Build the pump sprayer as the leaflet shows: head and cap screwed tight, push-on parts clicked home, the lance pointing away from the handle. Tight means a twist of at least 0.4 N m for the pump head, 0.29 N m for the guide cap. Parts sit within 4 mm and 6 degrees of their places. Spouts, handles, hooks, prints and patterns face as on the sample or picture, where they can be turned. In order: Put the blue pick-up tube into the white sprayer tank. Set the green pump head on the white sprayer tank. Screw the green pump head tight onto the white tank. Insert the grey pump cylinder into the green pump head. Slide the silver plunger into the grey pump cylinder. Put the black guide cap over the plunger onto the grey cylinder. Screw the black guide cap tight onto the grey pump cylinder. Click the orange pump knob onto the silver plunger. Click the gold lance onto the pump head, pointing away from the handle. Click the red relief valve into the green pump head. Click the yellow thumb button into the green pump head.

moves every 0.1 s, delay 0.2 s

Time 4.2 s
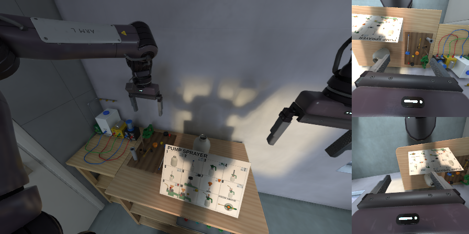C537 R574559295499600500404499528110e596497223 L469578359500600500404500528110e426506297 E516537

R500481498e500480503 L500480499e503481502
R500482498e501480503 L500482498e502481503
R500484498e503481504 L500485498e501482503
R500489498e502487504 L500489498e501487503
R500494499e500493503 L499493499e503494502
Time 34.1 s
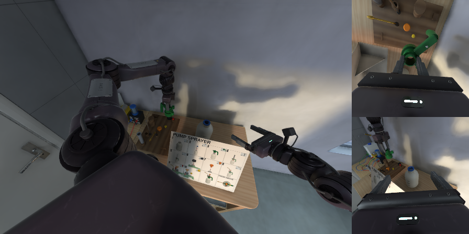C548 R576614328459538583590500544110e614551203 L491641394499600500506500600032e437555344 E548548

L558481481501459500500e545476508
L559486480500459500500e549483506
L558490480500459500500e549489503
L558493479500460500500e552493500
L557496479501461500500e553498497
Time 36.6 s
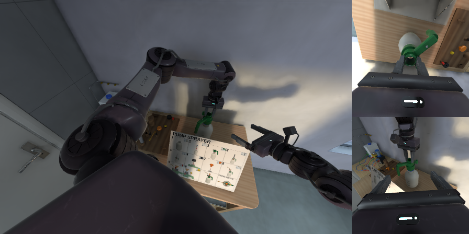C548 R575613328459538583590500544110e614550203 L551639375500600500401500516032e486547347 E548548

L499507498
L499507498
L499506498
L499503498
hold
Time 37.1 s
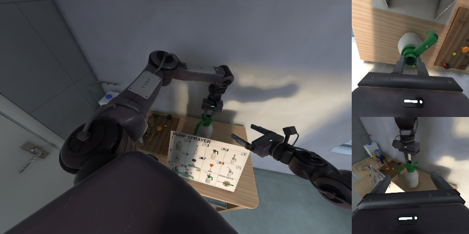C548 R575613328459538583590500544110e614550203 L552643375500600500401500516032e487549347 E548548

hold
L498505499499524500500
L498506498500548501500e511494496
L498506498500557501500e510491496
L498506499500558501500e509492496
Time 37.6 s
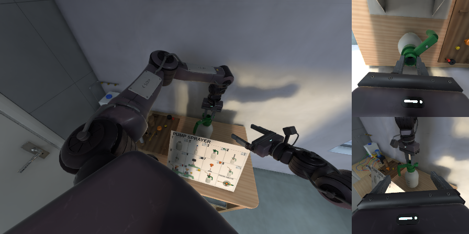C548 R576613328459538583590500544110e614551204 L552643376500600500408500539032e487549347 E548548

L498506499500558501500e508498497
L498506499500558501500e505505499
L498506499500558501500e504504499
L497506499500558501500e504503499
L497506499501558501500e504503499
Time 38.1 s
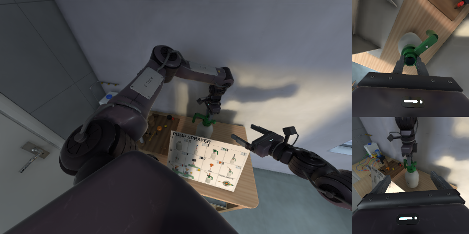C548 R576613329459538583590500544110e614551204 L552644376500600500491500600032e489546346 E548548

L497506498501558501500e504503499
L497506498501558500500e502505500
L497506499501557500500e503507500
L497506499501557500500e502505500
L497506499501558500500e501503500
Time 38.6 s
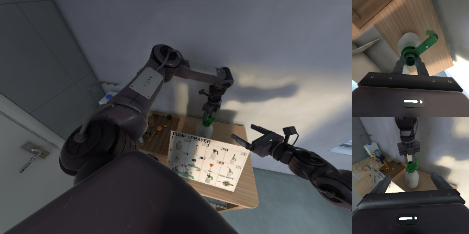C548 R576613329459538583590500544110e614551204 L552644375500600501584500554032e489545346 E548548

L497506499500558500500e502505500
L497506499500558500500e502505500
L497506499500557500500e502505500
L497506499500557500500e502505500
L497506499500558500500e502505500
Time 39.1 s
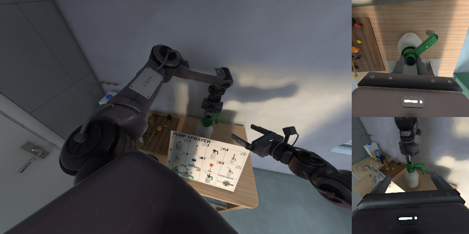C548 R576613329459538583590500544110e614551204 L552644375501600501587500451032e488545346 E548548

L497506499500558500500e502505500
L497506499500558500500e504504499
L496506500500557500500e505506499
L496506500500557500500e505506499
L497506500500557500500e504502499
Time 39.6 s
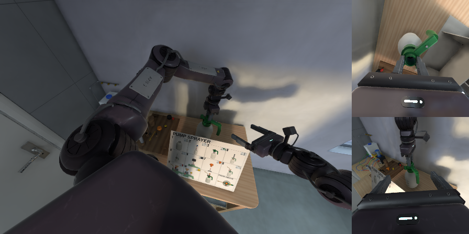C548 R575613329459538583590500544110e614551204 L552644375501600500498500400032e488545347 E548548

L497506500500558500500e508498497
L497506500500554500500
L497506500500534500500
hold
hold
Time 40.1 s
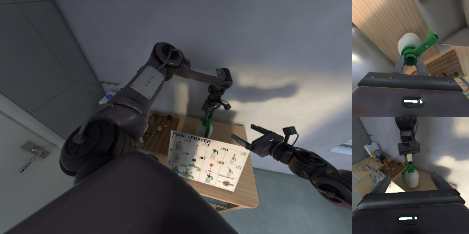C548 R576613329459537583590500544110e614551204 L552644376500600499415500448032e490544346 E548548

L498506499500501500500
hold
L498506499500500500510
L498502499
L498498499
L498497499
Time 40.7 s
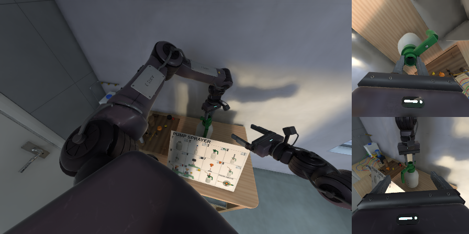C548 R576613329459538583590500544110e614551204 L552644375500600499412500452032e490543346 E548548

L498497499500496500500
L498498498500477500500
L499499497501456500500
L499499498501446500500
L499499499500444500500
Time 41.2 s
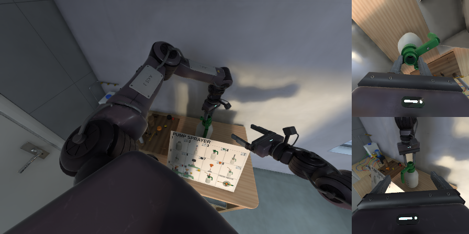C548 R575613328459538583590500544110e614551203 L551644375500600499426500432042e488543345 E548548

L499500499500444500500
L499500499500444500500
L499499499500444499500
L499499498500444499500e501508500
L499499498500444500500e506504498
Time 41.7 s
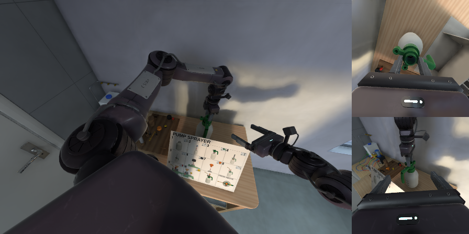C548 R575613328459538583590500544110e614551203 L551644375501600500523500403042e486550347 E548548

L499499498500444500500e507500497
Re499502503 L500499498500444500500
L500500498500444500500e507500498
L498500498500444500500
L500496499501444500500e507497498
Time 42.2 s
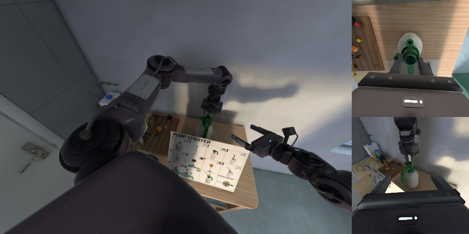C548 R575614328459538583590500544110e614550204 L551644375501600501596499473042e485552347 E548548

L498501498500444500500e509498497
L500499498500444500500
L499499498500444500500e508503497
L499500498500444500500e506501499
L499499499500444500500e506500499
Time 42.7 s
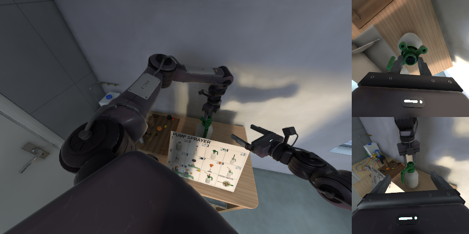C548 R575614328459538583590500544110e614551203 L552644375500600501570500571042e486552347 E548548

L499499498500444500500
L499498499500444500500e506501499
L498499498500444500500e506499499
L499499498500444500500e506500499
L499500498500444500500e505501499
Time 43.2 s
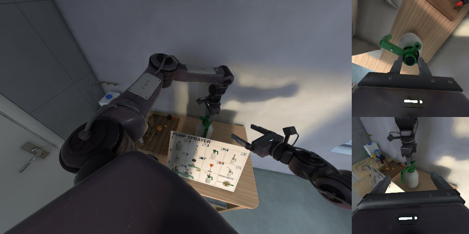C548 R575613328459538583590500544110e614550203 L551644375499600500472499596042e487552347 E548548

L499500498500444500500e505502499
L500499498500448500493
L499500499500467500500
hold
hold
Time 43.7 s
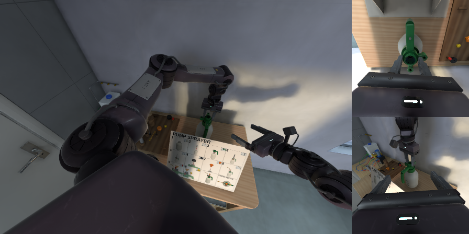C548 R575613328459538583590500544110e614550203 L551644375499600499404499529042e487552347 E548548

L499499498500500499493
hold
L500499498500504500500
L500503498500524500500
L500506498500546500493
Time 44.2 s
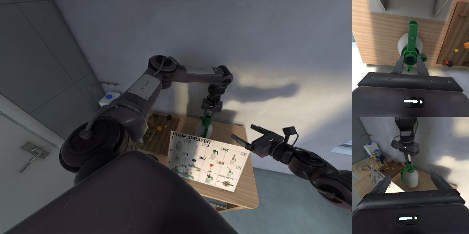C548 R575613328459538583590500544110e614550203 L551644375499600499403500525033e486553347 E548548

L499507498500556500504e509494497
L498507499500557500500e508491497
L498507499500558500500e507492497
L498507499500558500500e507494497
L498507499500558500500e505497498
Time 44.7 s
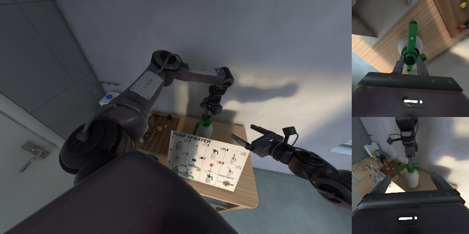C548 R576613329459537583590500544110e614551204 L552645376499600500458500591033e489549347 E548548

L498507499500558500500e503501499
L498507499500557500500e504504499
L498507500500557500500e502505500
L498507500500558500500e502505500
L498507499500558500500e501503500
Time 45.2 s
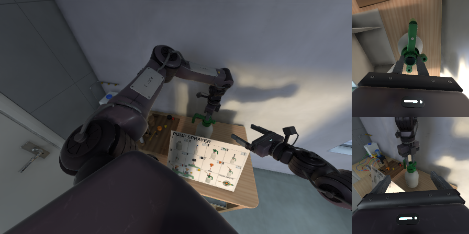C548 R576613329459538583590500544110e614551204 L552645376500600501560500580033e489546346 E548548

L498507499500558500500e502505500
L498507499500558500500e502506500
L498507499500558500500e502505500
L498507499501558500500e502506500
L498507499501557500500e502506500
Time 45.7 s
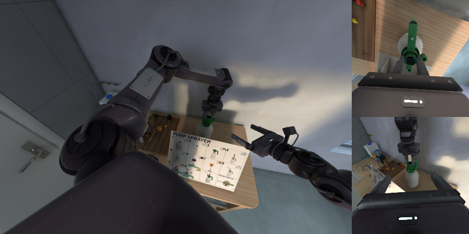C548 R576613329459538583590500544110e614550204 L552645376501600501599499484033e489546347 E548548

L498507499500557500500e504504499
L498507499500558500500e504503499
L498507498500558500500e505506499
L498507498500557500500e503507500
L497507498500557500500e505505499
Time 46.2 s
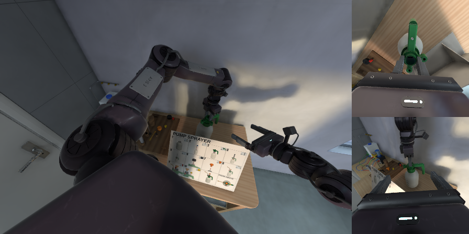C548 R576613329459538583590500544110e614551204 L552645376501600500532499405033e488545347 E548548

L497507498501558501500e505505499
L497507498501558500500
L497507499500557500500
L497507499501554501500
L497507499501534501500
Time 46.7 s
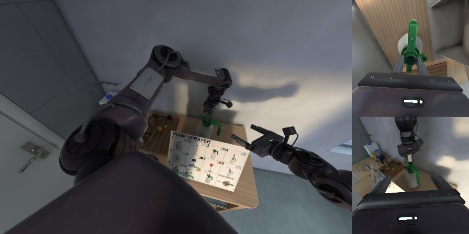C548 R576613329459538583590500544110e614551204 L552645375501600499432500427033e489546346 E548548

L497507499500512500500
hold
hold
L497502499500501500510
L496498499500500500509
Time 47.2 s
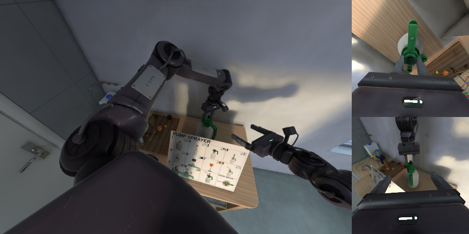C548 R576613329459537583590500544110e614551204 L552645376500600499409500460033e491543345 E548548

L497497499500500500500
L498497498500496500500
L499497497500476500500
L499499497500455500500
L499500498500445500500
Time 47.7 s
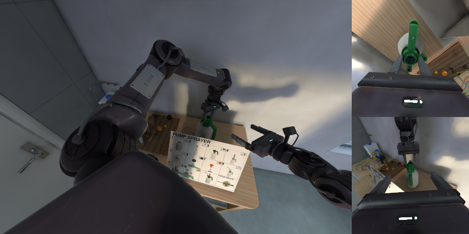C548 R575613328459538583590500544110e614550203 L551645375500600499412500453042e489542345 E548548

L499500499500443500500
L499500499500444500500
L499499499500444500500
L499499499500443500500
L499499498500443500500
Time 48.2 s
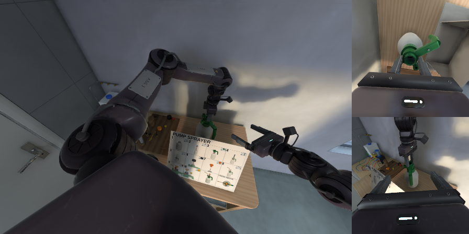C548 R575613328459538583590500544110e614550203 L552645375501600500494500400042e486548346 E548548

L499500497500443500500e504505500
L499499498500443500500
L500499499500444500500e506499499
L499500499500443500500
L500498498501443500500e506500499
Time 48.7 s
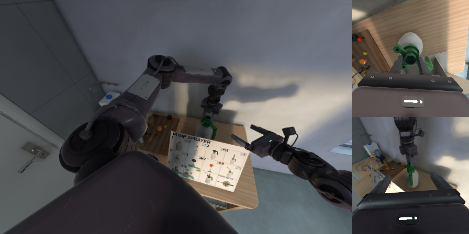C548 R575614328459538583590500544110e614550203 L551645375501600500586499448042e485553347 E548548

L499499498500443500500e506498499
L499499498500444500500
L499499498500443500500e507503498
L499499498500443500500e508500497
L499499498500444500500e508500497
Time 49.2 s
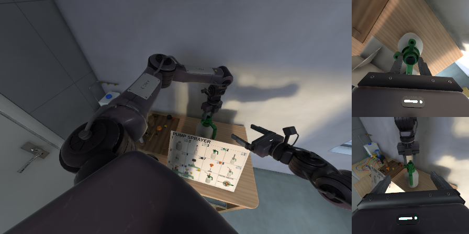C548 R575613328459538583590500544110e614550203 L551644375500600501586500551042e486552347 E548548

L499500498500443500500e507501499
L499499499500443500500e507503498
L499499498500443500500e507500498
L499499498500443500500
L499499498500444500500e506502498
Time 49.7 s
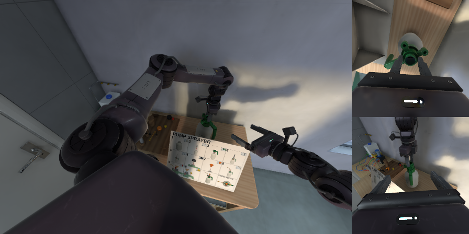C548 R575613328459538583590500544110e614550203 L551644375499600500496500600042e487552347 E548548

L498500498500443500500
L500499499500443500500e506501499
L498501498500447500493
L499499498501467500500
L498500498
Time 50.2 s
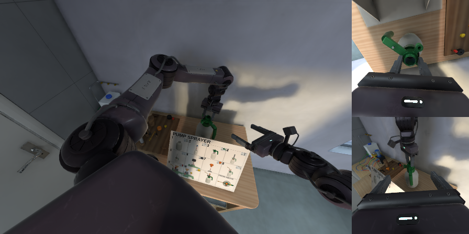C548 R575613328459538583590500544110e614550203 L551645375499600499410500545042e487552347 E548548

L500499499500499500493
hold
L499499498500500499493
L499499498
L499499498500500500500
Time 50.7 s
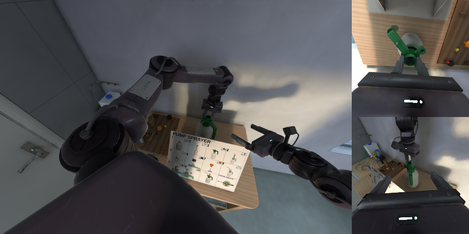C548 R575613328459538583590500544110e614550203 L551645375499600499404499527032e487553347 E548548

L500500498500504500500
L499503499500524500500e508496498
L499506499500546500500
L499507498500555500500
L499507498500557500500
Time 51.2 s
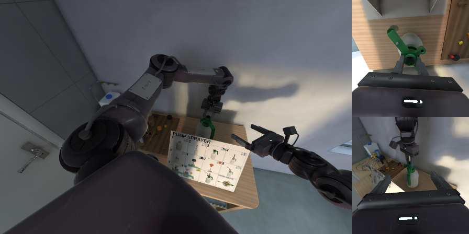C548 R575613328459538583590500544110e614550204 L552645375499600500413499549032e487552347 E548548

L498507499500558500500e507492497
L498507499500558500500e509491496
L498507499500558501500e508498497
L498507499500558501500e505505499
L498507498500558501500e502505500
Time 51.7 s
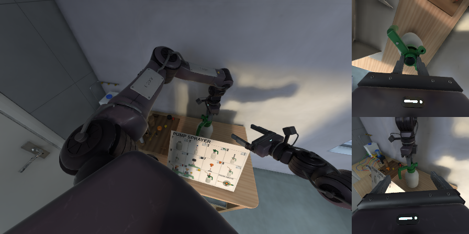C548 R576613329459538583590500544110e614550204 L552645376500600500502500600032e489546346 E548548

L498507498500558501500e504503499
L498507498501558501500e502506500
L498507498501557500500e502506500
L497507498500557500500e504504499
L497507498500558500500e504505499
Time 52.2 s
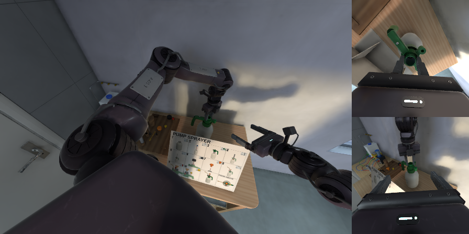C548 R576613329459538583590500544110e614551204 L552645376500600501589500546032e489547346 E548548

L497507498500558500500e501504500
L497507498500558500500e504504499
L497507499500558500500e502505500
L497507499500558500500e502505500
L497507499500557500500e502505500
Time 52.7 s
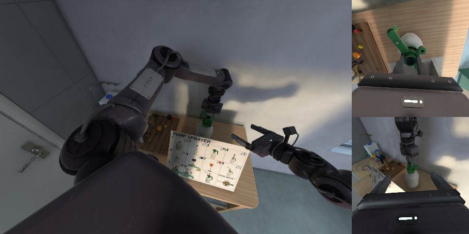C548 R576613329459538583590500544110e614551204 L552646376501600500582499443032e489546346 E548548

L497507499500558500500e502505500
L496507499500558500500e505507499
L496507499500558500500e505506499
L496507499500557500500e504503499
L496507500501557500500e508500497
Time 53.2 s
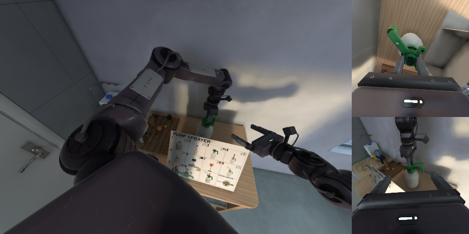C548 R576613329459537583590500544110e614551204 L552646375501600499488500401032e489547347 E548548

L497507500501558500500
L497507500501554500500
L497507500501534500500
hold
hold
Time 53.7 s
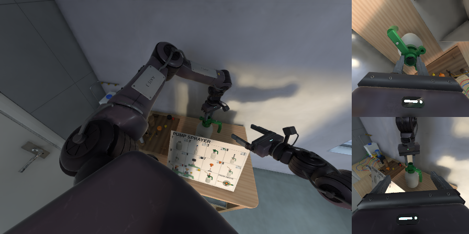C548 R576613329459537583590500544110e614551204 L552646375501600499410500457032e491543346 E548548

L497507500501501500500
R498501501 L497506500501501500510
R495504507 L497502500501501500509
R491509515 L497498500
R486514524 L497497500
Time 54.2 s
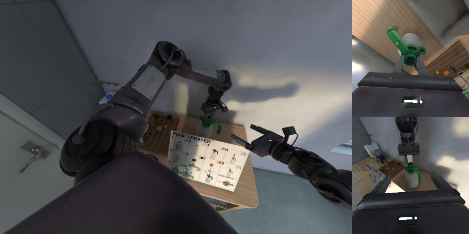C548 R575614329459538583590500544110e614551204 L552646375500600499408500461032e491543345 E548548

R482517528 L498497499500496500500
R484514523 L499498498500476500500
R490509516 L499499498500454500500
R495503507 L499499498500445500500
L499499498500443500500
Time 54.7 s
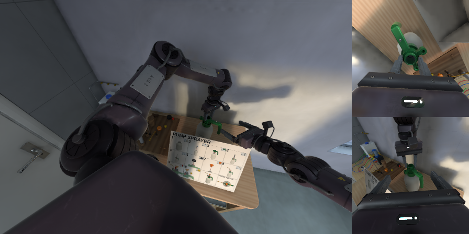C548 R568621341459538583590500544110e611557216 L552645375501600499420500440041e489543345 E548548

L500499497500443500500
R501500498 L500499498500443500500
L500500499500443500500
L499500499500443500500
L499499498500443500500e503506500
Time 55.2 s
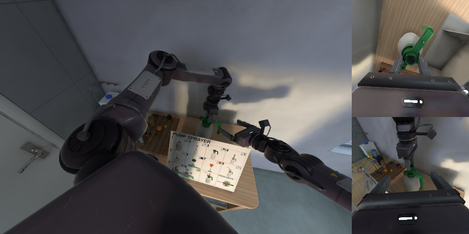C548 R568622343459538583590500544110e609558219 L551645375501600500515499401041e486550347 E548548

L499499498500443500500e505502499
L499499497500443500500e508500498
L499499497500443501500
L500499498500444500500e507501498
L499501498500443500500e506501499
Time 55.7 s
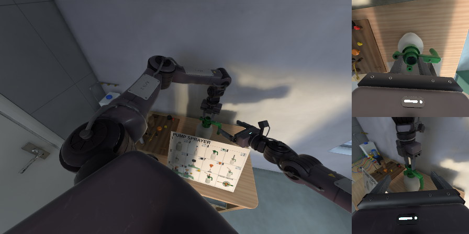C548 R568624343459538583590500544110e609560219 L551647375501600501594499467041e485554347 E548548

L500497499501443500500e507500497
L500498498500443500500e507500499
L499500497500443500500e507502499
L499499498500443500500e507501499
L499499498500443500500
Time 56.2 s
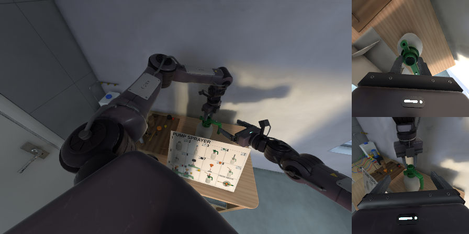C548 R567622343459538583590500544110e609558219 L551645375500600501574499568041e486552347 E548548

L499499498500443500500e507502498
L499500498500443500500e508499497
L500498498500444500500e508501497
L499499498500443500500e507501498
L499500498500447500493
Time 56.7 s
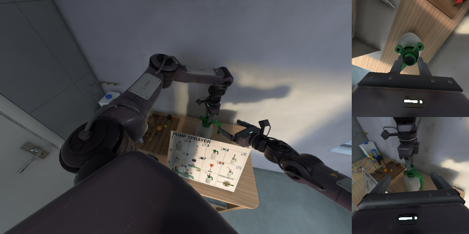C548 R567622343459538583590500544110e609558219 L551645375499600500475499597041e487552347 E548548

L499500498500467500500
L499500498
hold
L499499498500500500493
hold
